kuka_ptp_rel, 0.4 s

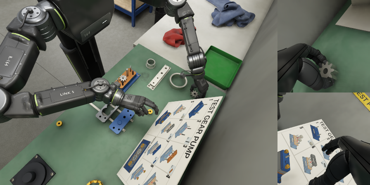R joints 82 66 -103 126 -13 -45 84, 559 -184 166, 69 4 -72, 65 41 64, 68, tips 12 -1 104, 20 80 106, 5 80 105, -8 34 56, -18 33 49. L joints 87 21 -114 61 74 -34 41, 687 114 18, 0 1 -100, -97 26 0, 27, tips 13 -18 104, 20 -57 105, 6 -57 105, -8 -34 52, -17 -33 47. Torso joints 730. Base. Camera 627 -370 690, -25 40 -88, 80 59 4

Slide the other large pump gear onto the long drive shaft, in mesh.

R: PTP_REL {A1 0.18, A2 0.07, A3 0.01, A4 0.11, A5 0.24, A6 0.00, A7 -0.14}
R: GRIP(68.1)
L: PTP_REL {A1 2.69, A2 1.06, A3 -0.35, A4 2.47, A5 1.19, A6 -1.49, A7 0.15}
L: GRIP(11.9)
L: SET_ring({ring_x 0.2, ring_y 0.2, ring_z -2.5})
L: SET_little({little_x -0.6, little_y 0.0, little_z -2.1})
SET_torso({t1 -1.1})
